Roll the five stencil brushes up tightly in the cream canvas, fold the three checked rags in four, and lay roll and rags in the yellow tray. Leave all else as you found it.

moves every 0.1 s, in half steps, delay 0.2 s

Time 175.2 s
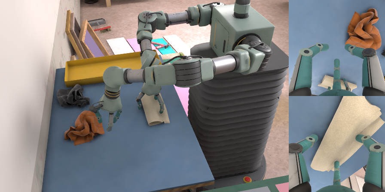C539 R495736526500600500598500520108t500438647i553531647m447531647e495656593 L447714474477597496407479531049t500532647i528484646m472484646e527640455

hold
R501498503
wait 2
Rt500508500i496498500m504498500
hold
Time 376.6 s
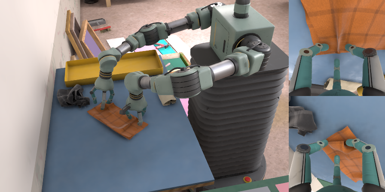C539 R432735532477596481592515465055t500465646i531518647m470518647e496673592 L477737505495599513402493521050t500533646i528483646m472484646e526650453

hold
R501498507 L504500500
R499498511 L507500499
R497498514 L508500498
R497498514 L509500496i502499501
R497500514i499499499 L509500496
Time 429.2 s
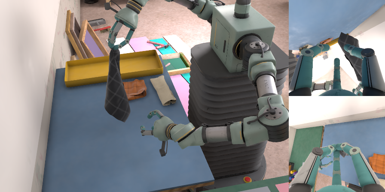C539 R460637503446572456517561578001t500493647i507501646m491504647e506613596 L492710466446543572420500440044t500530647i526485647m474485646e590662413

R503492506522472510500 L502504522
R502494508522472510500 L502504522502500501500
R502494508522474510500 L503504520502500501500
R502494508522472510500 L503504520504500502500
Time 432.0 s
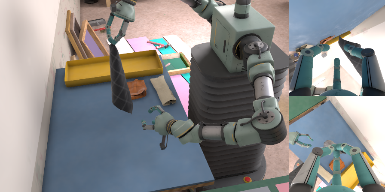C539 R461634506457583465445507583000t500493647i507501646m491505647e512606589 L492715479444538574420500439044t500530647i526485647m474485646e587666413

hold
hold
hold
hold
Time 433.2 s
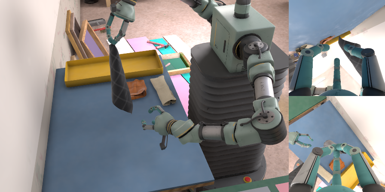C539 R461634506457583465445507583000t500493647i507501646m491505647e512606589 L492715479444538574420500439044t500530647i526485647m474485646e587666413

hold
hold
hold
hold
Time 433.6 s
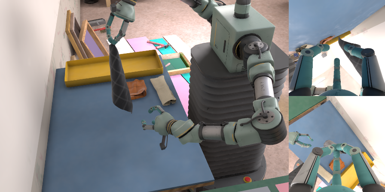C539 R461634506457583465445507583000t500493647i507501646m491505647e512606589 L492715479444538574420500439044t500530647i526485647m474485646e587666413

hold
hold
hold
hold
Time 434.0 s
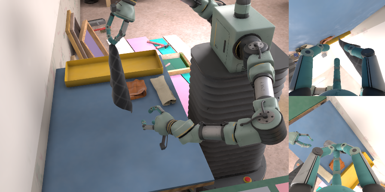C539 R461634506457583465445507583000t500493647i507501646m491505647e512606589 L492715479444538574420500439044t500530647i526485647m474485646e587666413

hold
hold
hold
hold
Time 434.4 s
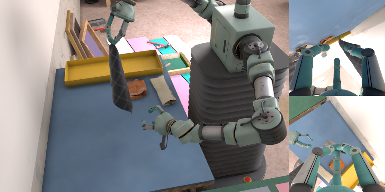C539 R461634506457583465445507583000t500493647i507501646m491505647e512606589 L492715479444538574420500439044t500530647i526485647m474485646e587666413

hold
hold
hold
hold
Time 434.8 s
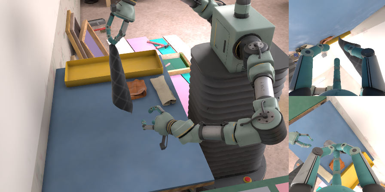C539 R461634506457583465445507583000t500493647i507501646m491505647e512606589 L492715479444538574420500439044t500530647i526485647m474485646e587666413

hold
hold
hold
hold
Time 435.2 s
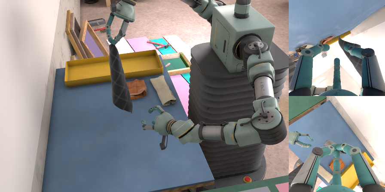C539 R461634506457583465445507583000t500493647i507501646m491505647e512606589 L492715479444538574420500439044t500530647i526485647m474485646e587666413

hold
hold
hold
hold
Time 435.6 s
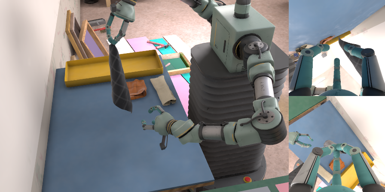C539 R461634506457583465445507583000t500493647i507501646m491505647e512606589 L492715479444538574420500439044t500530647i526485647m474485646e587666413

hold
hold
hold
hold
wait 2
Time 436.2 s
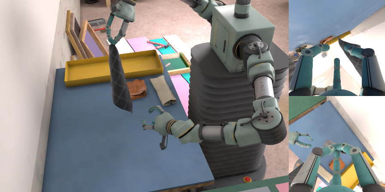C539 R461634506457583465445507583000t500493647i507501646m491505647e512606589 L492715479444538574420500439044t500530647i526485647m474485646e587666413

hold
hold
hold
hold
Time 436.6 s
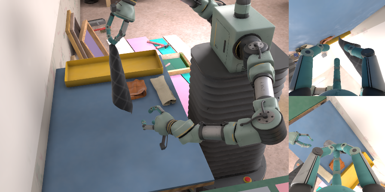C539 R461634506457583465445507583000t500493647i507501646m491505647e512606589 L492715479444538574420500439044t500530647i526485647m474485646e587666413

hold
hold
hold
hold
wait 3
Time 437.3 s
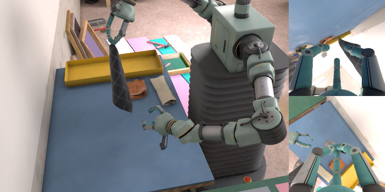C539 R461634506457583465445507583000t500493647i507501646m491505647e512606589 L492715479444538574420500439044t500530647i526485647m474485646e587666413

hold
hold
hold
hold
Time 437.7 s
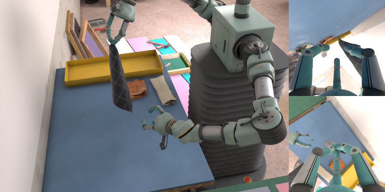C539 R461634506457583465445507583000t500493647i507501646m491505647e512606589 L492715479444538574420500439044t500530647i526485647m474485646e587666413

hold
L501496503
L496496507500502500500
L489498512498506499500
L479500518498510499500
L469502524496514500500
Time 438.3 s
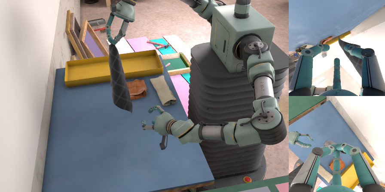C539 R461634506457583465445507583000t500493647i507501646m491505647e512606589 L492715479444538574420500439044t500530647i526485647m474485646e586666413

L462502527496516500500
L459502532496518500500
L458502534498520499500
L458502534498520499500
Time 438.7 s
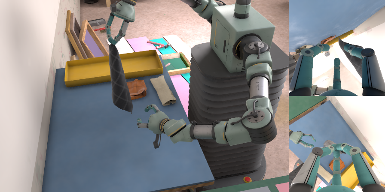C539 R461634506457583465445507583000t500493647i507501646m491505647e512606589 L487716483450539577416500446044t500530647i526485647m474485646e578667415

L458502534500520500500
L458504534500518500500
L463508539500514500500
L470512543500510500500
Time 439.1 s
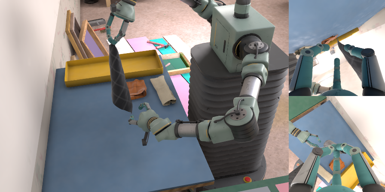C539 R461634506457583465445507583000t500493647i507501646m491505647e512606589 L480717488459540582410500455044t500530647i526485647m474485646e566668420

L478516545
L482518545
L486516542
L489512537
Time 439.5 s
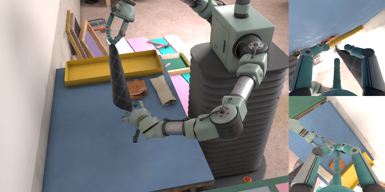C539 R461634506457583465445507583000t500493647i507501646m491505647e512606589 L473720496467540585407500464044t500530647i526485647m474485646e556671425

L493508530e474506518
L495506522
hold
hold
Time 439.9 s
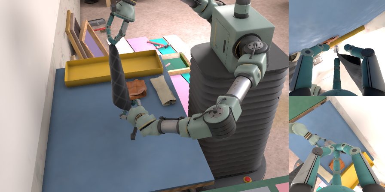C539 R461634506457583465445507583000t500493647i507501646m491505647e512606589 L471722502467540585407500464044t500530647i526485647m474485646e552673428

L501498503
hold
hold
hold
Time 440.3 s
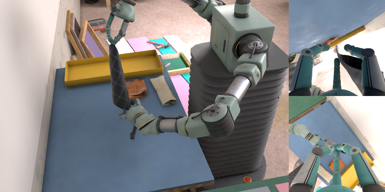C539 R461634506457583465445507583000t500493647i507501646m491505647e512606589 L470723504467540585407500464044t500530647i526485647m474485646e551673429

hold
L502496505
L499496511
L498496517497500501500
L496496520
L496496520
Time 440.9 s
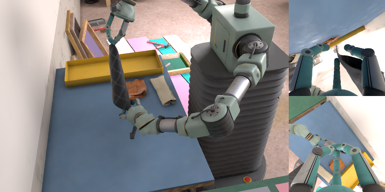C539 R461634506457583465445507583000t500493647i507501646m491505647e512606589 L470723504467540585407500464044t500530647i526485647m474485646e551673429

L496496516
hold
hold
hold
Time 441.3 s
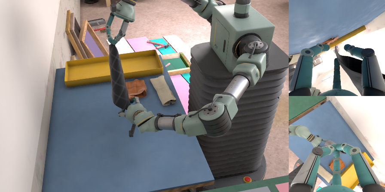C539 R461634506457583465445507583000t500493647i507501646m491505647e512606589 L469723507467541585407499464044t500530647i526485647m474485646e549673431

Lt500499500i499501500
Lt500494500i496503500m504502500
hold
Lt500494500i495503500m504502500
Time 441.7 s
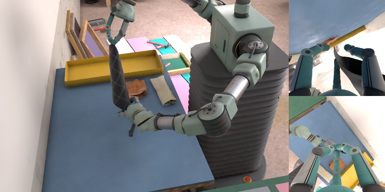C539 R461634506457583465445507583000t500493647i507501646m491505647e512606589 L469723508466541585407499464044t500530647i526485647m474485646e548673431

Lt500494500i495503500m504502500
Lt500495500i495502500m504502500
Lt500494500i495503500m504502500
Lt500494500i495503500m504502500
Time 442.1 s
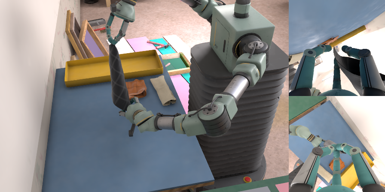C539 R461634506457583465445507583000t500493647i507501646m491505647e512606589 L469723508466541585407499464032t500522647i521488647m478488646e548673431

Lt500494500i495503500m504502500
Lt500494500i495503500m504502500
Lt500494500i495503500m504502500
Lt500494500i495503500m504503500
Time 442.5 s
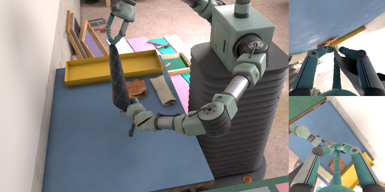C539 R461634506457583465445507583000t500493647i507501646m491505647e512606589 L469723508466541585407499464019t500515647i515491647m483490646e549673431

Lt500494500i495503500m504503500
Lt500494500i495503500m504503500
Lt500494499i495503499m504502500
Lt500494499i494504499m505503500
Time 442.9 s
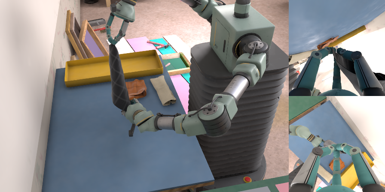C539 R461634506457583465445507583000t500493647i507501646m491505647e512606589 L469723508466541585407499464006t500507647i509495647m488493647e549673431

Li494504499m506503499
Li493504499m506504499
Lt500492496i492505495m508505496
Lt500485492i484510489m516509490
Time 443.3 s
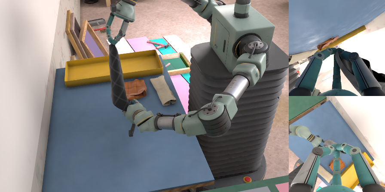C539 R461634506457583465445507583000t500493647i507501646m491505647e512606589 L469723508466541585407499464001t500505649i507496649m489493648e549673431

Lt500480489i479513484m522513485
Lt500479488i479514484m523514484
hold
hold
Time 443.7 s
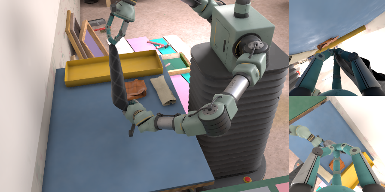C539 R461634506457583465445507583000t500493647i507501646m491505647e512606589 L469723508466541585407499464000t500505648i504495648m490493648e549673431

hold
hold
hold
hold
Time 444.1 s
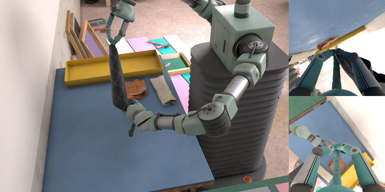C539 R461634506457583465445507583000t500493647i507501646m491505647e512606589 L469723508466541585407499464000t500504648i502494647m490493648e549673431

hold
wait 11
R500500512498502499500 L505488496498500499500
R497504521496504498500 L508480489496500500500
R492508535493508496500 L512466479491498500500
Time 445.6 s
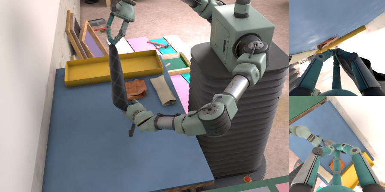C539 R461634506457583465445507583000t500493647i507501646m491505647e512606589 L469723508466541585407499464000t500504648i502494647m490493648e549673431

R490510543491510495500 L514456474488498500500
R487512552489512494500 L517444466486496501500
R487514557488512493500 L519440460484496500500
R489518558488512493500 L519436458482496499500
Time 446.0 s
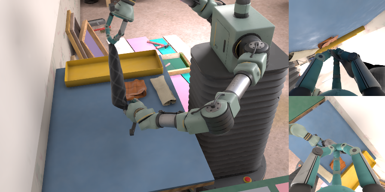C539 R459636510457583464448511585000t500493647i507501646m491505647e510607595 L470719504466544583407498463000t500504648i502494647m490493648e551667428

R489522558488514493500 L518434460482496499500
R489528553488514493500 L515430465479496500500
R490534547486516492500 L512428470478496502500
R495544538486516492500 L508424477476496503500
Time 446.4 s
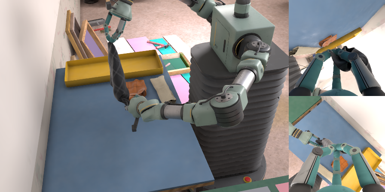C539 R457639520458582461456519588000t500493647i507501646m491505647e507610607 L473708496464552577408494461000t500504648i502494647m490493648e556655424

R498552533486516492500 L506422485474496502500e509412512
R501556528487514491500 L503420490472496501500
R501558523485514490500 L501418494472494501500
R501558523485516490500 L499418493472494501500e502434522
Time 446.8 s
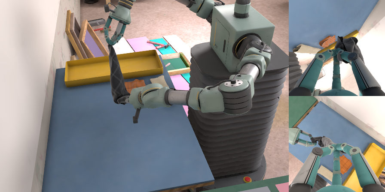C539 R455647527457580458466529589000t500493647i507501646m491505647e504616617 L474696491461562568409487459000t500504648i502494647m491493648e560641424

R502560522484516491500 L500418496472494501500e501448519
R503560520486516492500 L498420495472496501500
R505562516486514492500 L497418496472496501500
R505564512485514490500 L497418501472496501500e492440535
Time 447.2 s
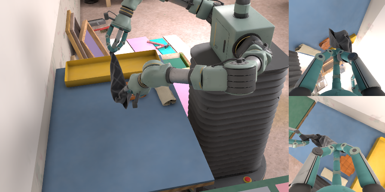C539 R455658531458579455476539589000t500493647i507501646m491505647e501624624 L474682489458573555411480459000t500504648i502494647m491493648e562627427

R508568507483514489500 L497420505470496500500e488442539
R509568496482516488500 L495422509470496502500
R515568485482514488500 L493424512472496501500
R517568477480514487500 L493428517472498501500
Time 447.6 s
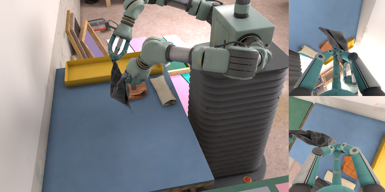C539 R455670533458577451487548587000t500493647i507501646m491505647e499634629 L473668488457581541412473461000t500504648i502494647m491493648e562617432

R517566473479514488500 L494432519473498499500
R518566471479512488500 L494434519473498499500
R519566469482512488500 L493434521475498500500
R519566469482512488500 L494434519475498500500
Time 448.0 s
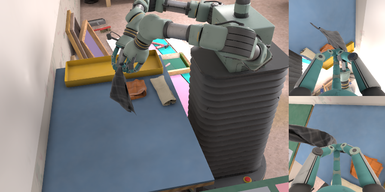C539 R458682529460574446499559581000t500493647i507501646m491505647e496645629 L472656490456586525413466465000t500504648i502494647m491493648e560605442

R517564468482512488500 L494436519475498500500
R517558473482510488500 L495442518478498499500e478470556
R515548476485508490500 L496450516480498498500e478480548
R511536483488506493500 L498462512485498499500e482486538
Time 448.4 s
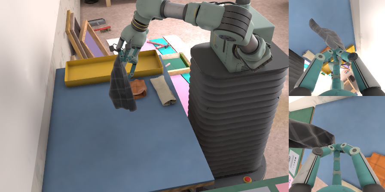C539 R460695523461570441510567573000t500493647i507501646m491505647e495657627 L470645492456589511413461470000t500504648i502494647m491493648e559595453

R509526487491504495500 L498472508488500500500e487486532
R507514492 L500482504
L503490504
hold
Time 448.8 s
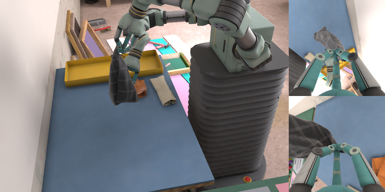C539 R462702519462567437516572567000t500493647i507501646m491505647e495666626 L469637494457590501413459473000t500504648i502494647m491492648e557591460

hold
hold
hold
hold
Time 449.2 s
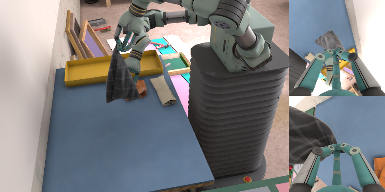C539 R463703518462567436517573566000t500493647i507501646m491505647e495667626 L469636494456590500413458474000t500504648i502494647m491492648e557591461

L503498499
hold
hold
R500498500
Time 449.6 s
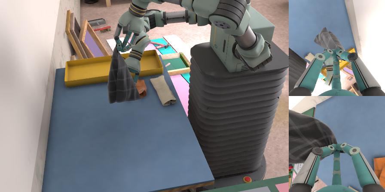C539 R463703518462567436517573566000t500493647i507501646m491505647e495667626 L469636495456590500413458474000t500504648i502494647m491492648e557591461

hold
hold
L504498502
R504496500t500515491i482493488m522488486
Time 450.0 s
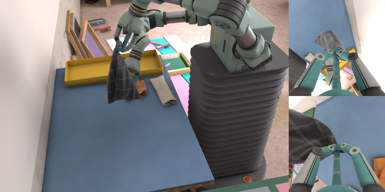C539 R462703518462567436517573566000t500493647i507501646m491505647e495667625 L469637494456590500413458474000t500504648i502494647m491492648e557591461

R504496502t500507495i490497493m513493491
R505496503t500490499i506507499m496502497
R504496505t500483500i517513501m484509500
R505494507t500478501i520515502m482511501
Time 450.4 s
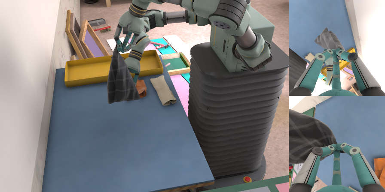C539 R462703518462567436517573566001t500492647i507501646m491505647e495667625 L469637494456590500413458474000t500504648i502494647m491492648e557591461

Ri515510502
R503494506t500493500i507504500m494504500
Ri502501500
hold
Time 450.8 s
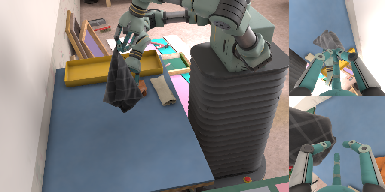C539 R463703519462567436517573566041t500471647i525514647m475514647e495667626 L469637494456590500413458474000t500504648i502494647m491492648e557591461

hold
R504498502
R508496511
R512494525
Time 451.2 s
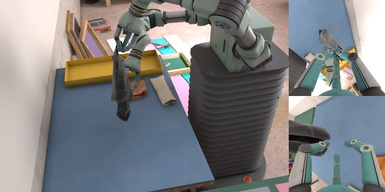C539 R463703519462567436517573566045t500470646i527515647m474515647e495667627 L469637494456590500413458474000t500504648i502494647m491492648e557591461

R516488541500502500500
R519486552498502499500
R523486558493508492500
R522490555488514484500
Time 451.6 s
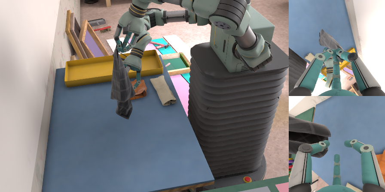C539 R464702523462567436517573566045t500470646i527515647m474515647e496666630 L469637494456590501413458474000t500504648i502494647m491492648e557591461

R519496545484520480500
R513500530481522476500
R511502522478524474500
R508502518479524472500
